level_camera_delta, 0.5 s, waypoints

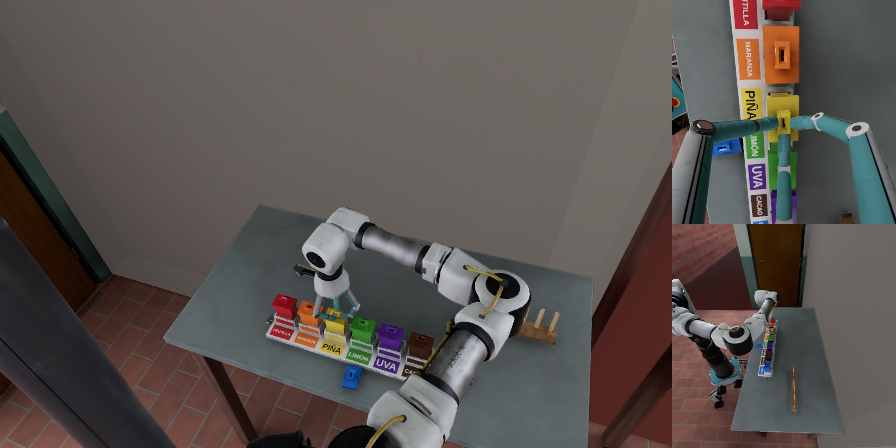R -81 1022 711, 1 99 11, 79 -8 61, 12, tips 0 -13 198, 11 7 199, -9 6 198. Base. Camera 1131, -6 70 71, 100 8 0

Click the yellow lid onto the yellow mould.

R502471486499494500514t500491501i508504500m491504501 B500500500
